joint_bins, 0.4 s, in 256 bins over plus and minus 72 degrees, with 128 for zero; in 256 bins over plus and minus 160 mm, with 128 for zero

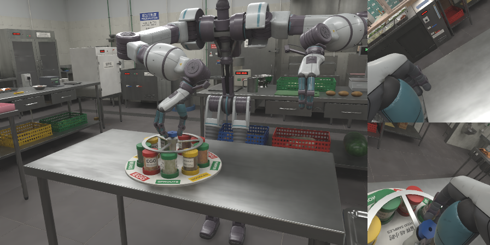R joints 93 21 -101 92 50 -98 126, 724 -23 134, 0 0 -100, 63 -78 0, 33, tips 20 29 153, 29 84 154, 5 81 154. L joints 62 87 -58 123 57 -54 45, 578 440 248, 0 0 -100, -100 0 0, 75, tips 21 -11 153, 30 -105 155, 6 -106 155. Torso joints 539. Base. Camera 1666 423 445, -89 -37 -25, -38 92 -3

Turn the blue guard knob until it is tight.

134 139 119 141 117 159 93 110 129 122 128 128 136 128 128 137 128 128 128 128 128 128 128 128 161 128 128 128 128 128 128 128 128 128 128 128 128 128
